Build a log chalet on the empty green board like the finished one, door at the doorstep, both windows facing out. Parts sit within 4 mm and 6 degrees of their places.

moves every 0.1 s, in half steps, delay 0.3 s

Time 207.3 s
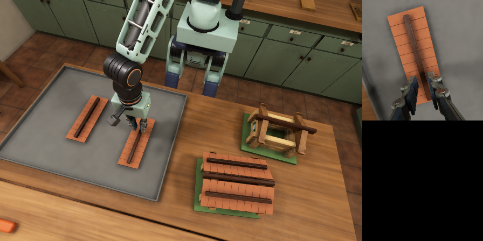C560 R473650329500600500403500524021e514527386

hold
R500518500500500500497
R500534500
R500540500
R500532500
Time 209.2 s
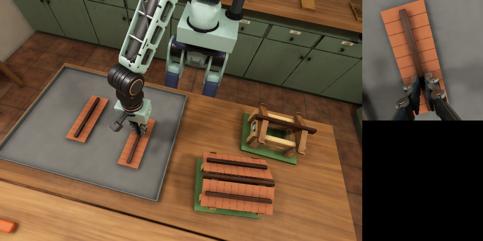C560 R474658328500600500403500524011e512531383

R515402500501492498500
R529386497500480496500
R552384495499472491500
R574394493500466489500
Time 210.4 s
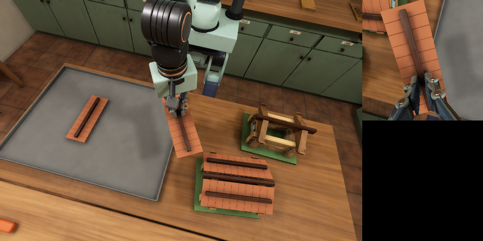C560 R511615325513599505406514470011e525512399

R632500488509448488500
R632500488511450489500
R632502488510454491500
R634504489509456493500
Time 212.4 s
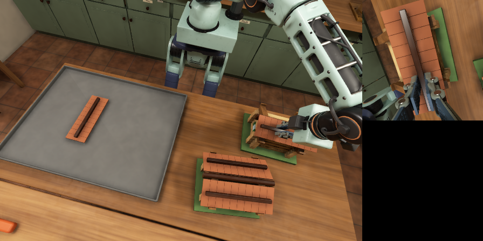C560 R594626317510591539475541412011e556549371

R500516500
R500514500
R500514500
R500510500
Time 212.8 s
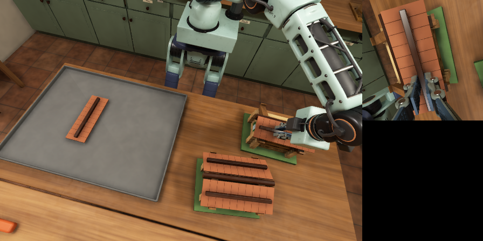C560 R594630317510591539476541412011e556549371

hold
hold
hold
R500500500500500500510
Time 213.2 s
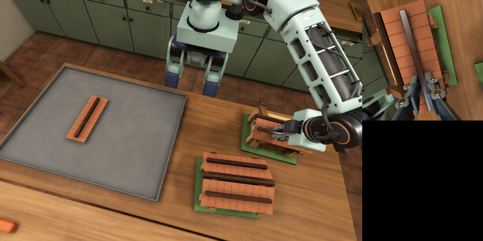C560 R594632317510591539476541412011e556550370

R500500500500500500508
hold
hold
R500490496
R496472488
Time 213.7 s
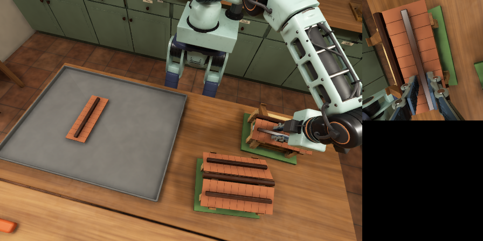C560 R594632317510591539476540412019e556550370

R493452480498500499500
R487434473496500499500
R465426475496506499500
R429428484499512502500
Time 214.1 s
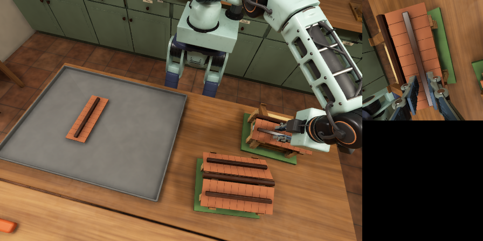C560 R594628316510592539476540412019e556551370

R399442500499516502500
R384462514497520503500
R378480524495524502500e432404550
R377492528494526504500
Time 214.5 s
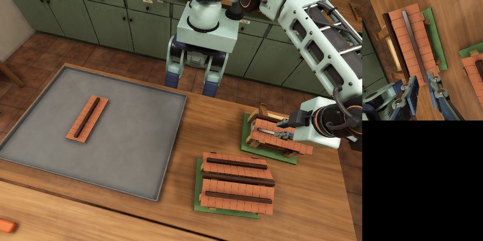C560 R583613311512592536471538412019e553549370

R379498529494528504500
R378498531494530504500
R375500532493532506500
R376500530493532508500
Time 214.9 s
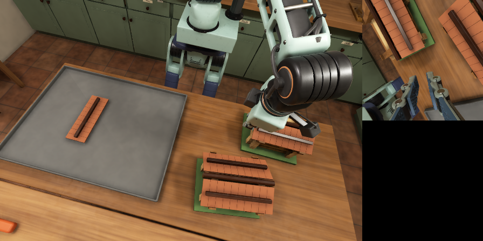C560 R557609317517594530455534418019e538529380

R380500531493534508500
R378500531495534507500
R378500531495536507500
R376500530494536509500
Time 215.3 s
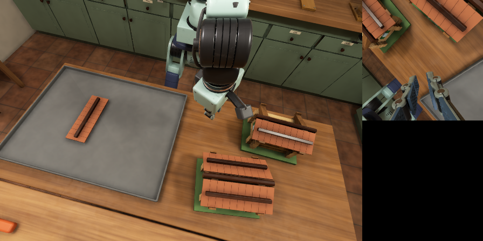C560 R530609324519596520435528429019e527518392

R378498531496536511500
R380500531496536509500
R378500531496536509500
R378500531498536510500
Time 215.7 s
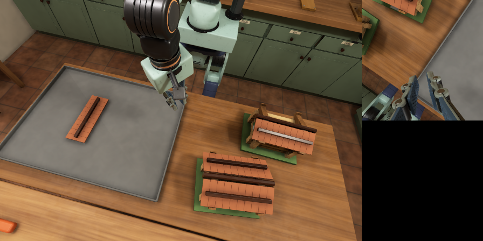C560 R504609331519598511417521449019e520512401

R378500531497534512500
R378502531498534510500
R375502532498534510500
R378502531498532510500
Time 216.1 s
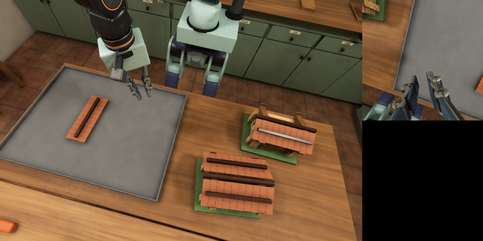C560 R478609338514599504405515473019e513511405

R380510530500530511500
R382524530501528509500
R389546529501526509500
R404570524499524508500e456544476
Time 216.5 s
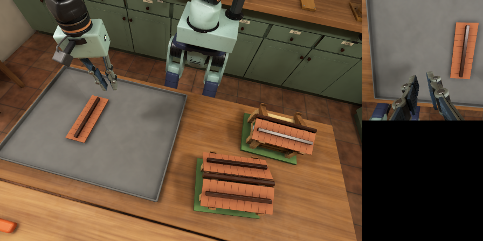C560 R451609345508600500400508497019e505514405

R425590520500522506500
R448600511500518506500
R467596506500514506500
R483588504
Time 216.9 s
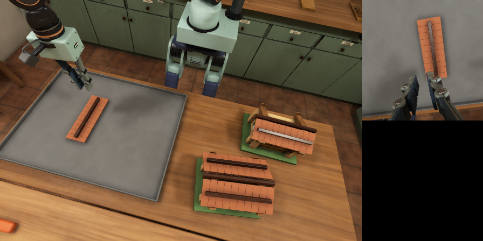C560 R428621351503600500401503516019e495522402

R493574501501502503500
R497560501
R501544498
R502528501
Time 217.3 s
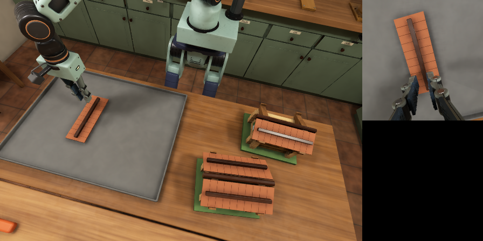C560 R422641353500600500403500524019e488531397

R500514500
R500506500
hold
hold
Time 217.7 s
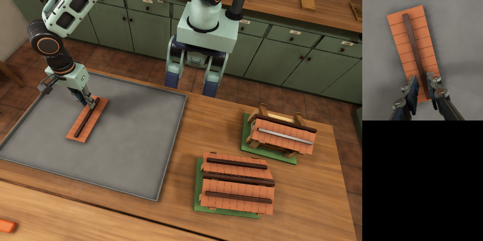C560 R422649353500600501403499524019e486536395

hold
R501516498
R501534496
R501540498
R498532499498500499500
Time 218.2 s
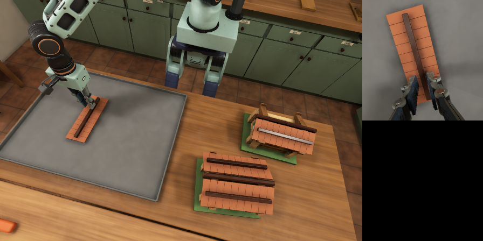C560 R422650353499600500403499524019e486536395

R500518500
hold
hold
hold
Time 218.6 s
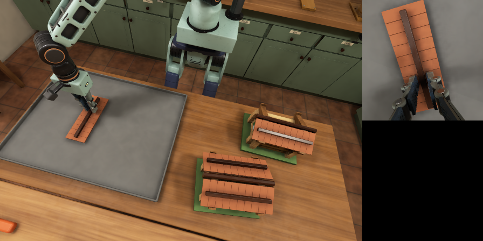C560 R422657352500600500403500524019e484540393

R500500500500500500481
hold
hold
hold
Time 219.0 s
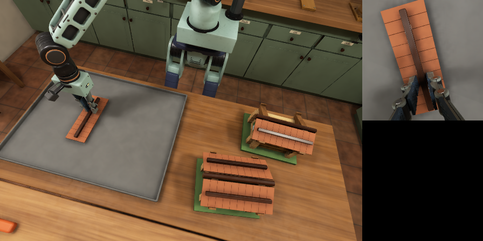C560 R422658352500600500403500524019e484540393

hold
hold
R500496500
R500480500
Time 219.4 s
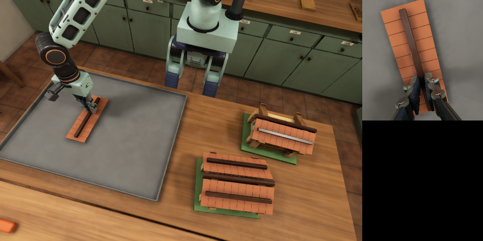C560 R422658352500600500403500524011e484540393

R500458500
R502434501
R508418501
R520398499501494503500
R532386500503486503500
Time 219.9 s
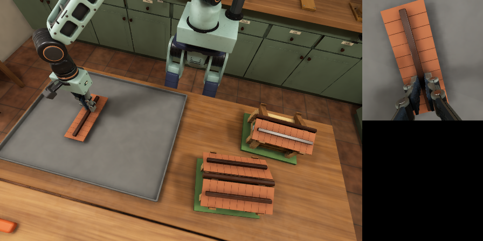C560 R422653352500600500403500524011e485538394

R553390497502480505500
R572406499502478505500
R596426497502476505500
R611448497502474505500
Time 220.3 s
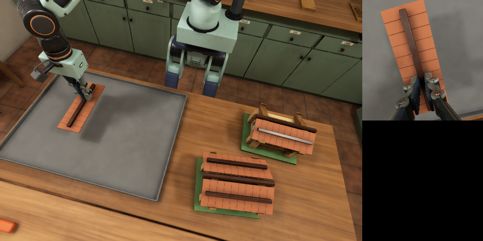C560 R426632352498600500402498520011e492526399

R619472494500472506500
R623490495500470506500
R624498496500470506500
R625500494500468506500
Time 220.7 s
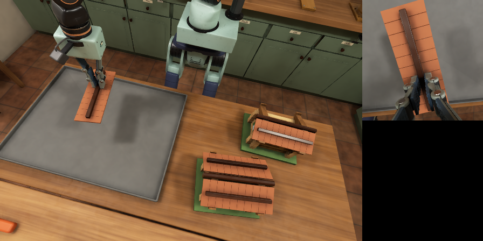C560 R445616352493600500400493502011e508511408

R625498494499466508500
R627500495499466508500
R626500497497466507500
R624500496497464507500
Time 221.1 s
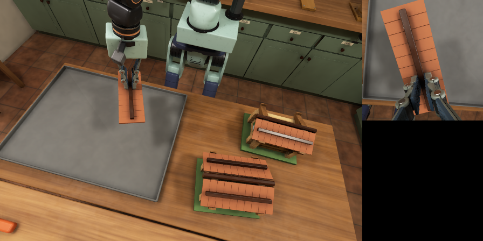C560 R472615350487599497403487479011e522503417

R624498496496464505500
R627500495496464505500
R625500494495464507500
R624500496493464506500
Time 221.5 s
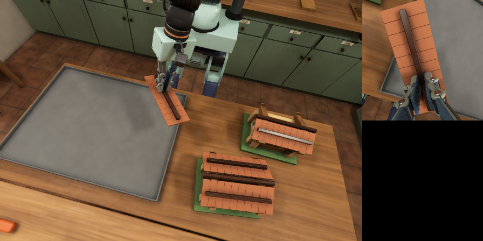C560 R499615349482598491413480455011e532499427

R624498496494466504500
R624500496494466504500
R627500495494468504500
R627500495492468503500
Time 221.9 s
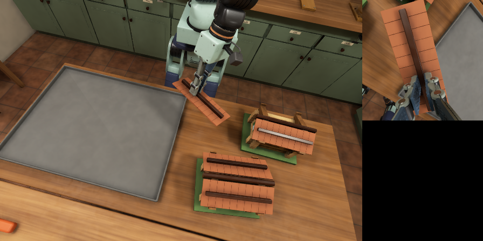C560 R526615348480596482430473434011e537497433

R624500496493470501500
R624502496493472501500
R625502494495474502500
R624506496495476502500
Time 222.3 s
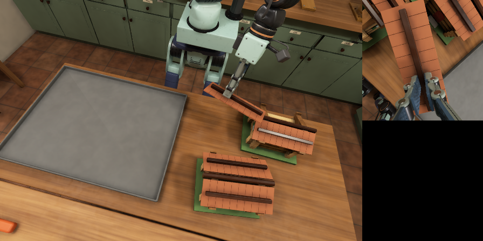C560 R553614346482594472449467421011e541497433

R616512497494478500500e543512472
R602518498494482500500
R581526498496486499500
R562534497498490499500
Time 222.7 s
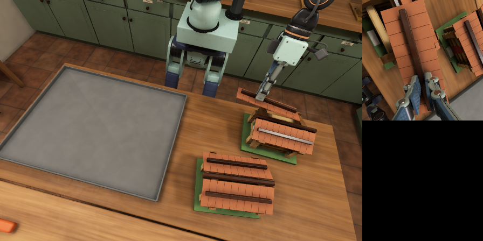C560 R580615345485593465466462414011e548499427

R538538498498494499500
R520536499
R504524500
R500512500
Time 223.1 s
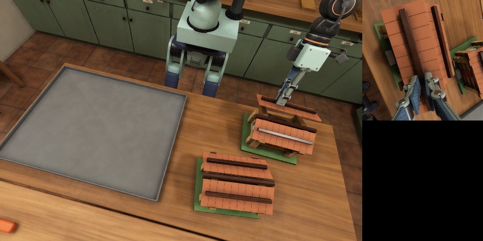C560 R599621344489592461475460412011e557503420

hold
hold
R498500499
hold
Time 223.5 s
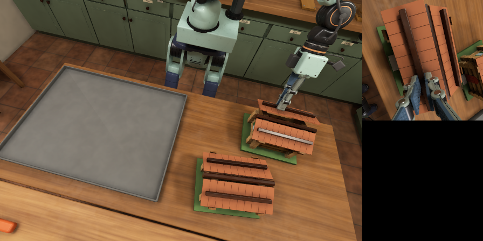C560 R601626344490591461476459412011e560505418

R500502500
R498508499
R498516499
R498518499503500499500
R500516500
R501514498
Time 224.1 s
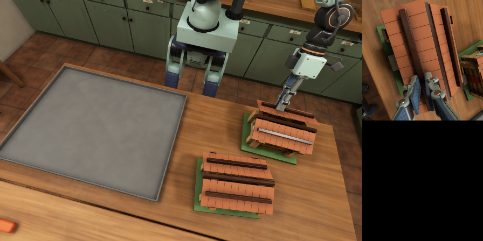C560 R601628344490591461476459412011e560505417

R500514500
hold
hold
R500500500
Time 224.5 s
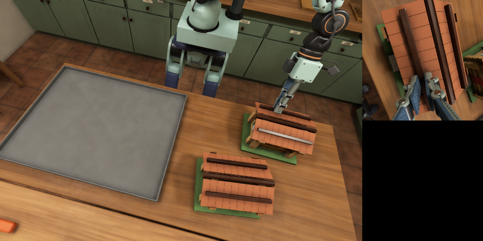C560 R601631344490592462476460411011e561506415

hold
hold
hold
R500500500500500500521
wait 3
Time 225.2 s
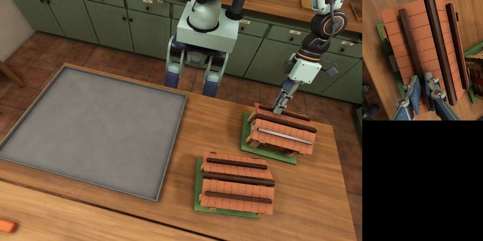C560 R601632344490592462476460411011e562507415

hold
hold
R500490504
R504470512
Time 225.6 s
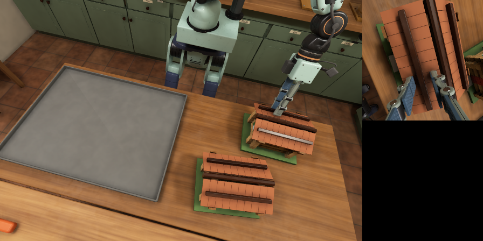C560 R601632344490592462476460411032e562507415

R501446520507500499500
R496426522521500496500
R483416510533500492500
R467414496540500490500
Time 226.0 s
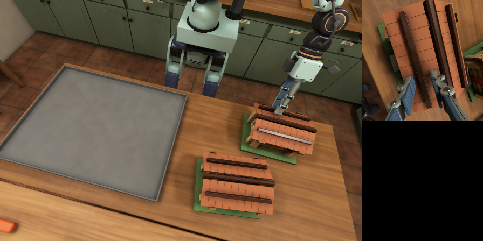C560 R601629345490592462476460411032e561506416

R459426484538500491500
R458442475529500492500
R463460474522500494500
R470474477515500495500
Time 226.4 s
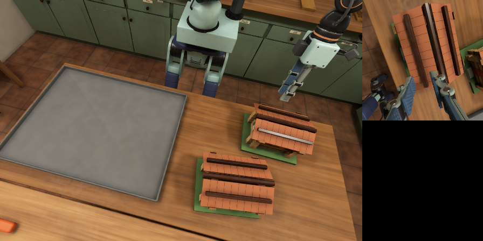C560 R597612347495598481474481405032e550502419

R481484484509500499500
hold
hold
R500502500500500500500
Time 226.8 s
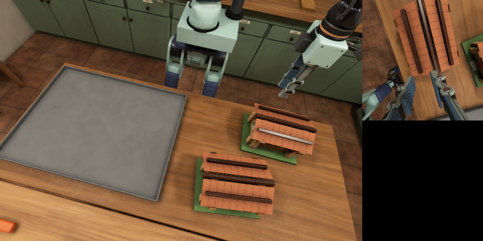C560 R590602343500600498474499403032e546503414

hold
hold
hold
hold
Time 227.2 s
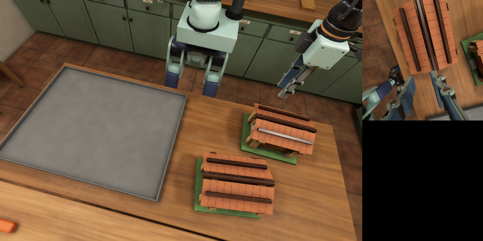C560 R589602342500600500474500403032e546504413

hold
hold
hold
hold
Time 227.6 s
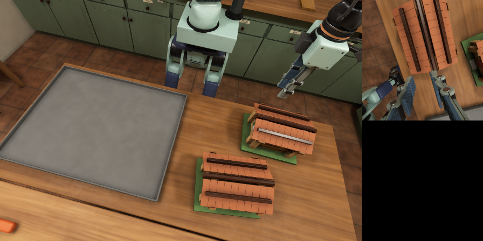C560 R589602342500600500474500403032e546504413

hold
hold
hold
hold
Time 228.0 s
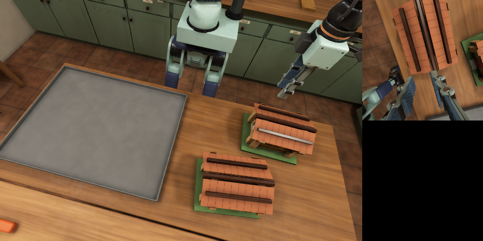C560 R589602342500600500474500403032e546504413

done
